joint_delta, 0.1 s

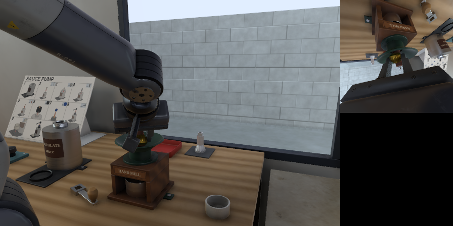R joints 20 0 121 55 49 -95, 409 22 961, 54 46 -71, -65 76 0, 28. Torso joints 397. Camera -46 -337 1157, 83 50 -23, 51 -86 -2

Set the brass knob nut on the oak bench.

R494477440397549591487
